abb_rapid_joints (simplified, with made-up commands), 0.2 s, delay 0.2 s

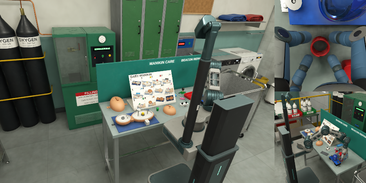R joints 80 -44 44 75 22 70 -100, 393 -463 40, -22 1 -97, 70 69 -16, 52, tips 0 -35 158, 35 0 157, 0 35 157, -36 0 158. Torso joints 585. Base. Camera -634 792 836, 79 -39 -47, -42 -91 5
MoveAbsJ [80.1,-43.9,43.9,75.1,21.9,70.3,-100.1], v10, fine, tool0;
g_MoveTo 51.6;
Set_thumb [0.0,-35.3,157.7];
Set_index [35.3,0.0,157.3];
Set_middle [0.0,35.3,157.4];
Set_ring [-35.6,0.0,157.7];
Set_torso [584.8];
Set_base [0.0,0.0,0.0];

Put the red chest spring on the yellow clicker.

MoveAbsJ [80.6,-44.0,45.1,76.0,19.7,68.3,-98.1], v30, fine, tool0;
g_MoveTo 52.0;
Set_thumb [0.0,-35.6,157.8];
Set_index [35.1,0.0,157.0];
Set_middle [0.0,35.6,157.5];
Set_ring [-35.7,0.0,157.6];
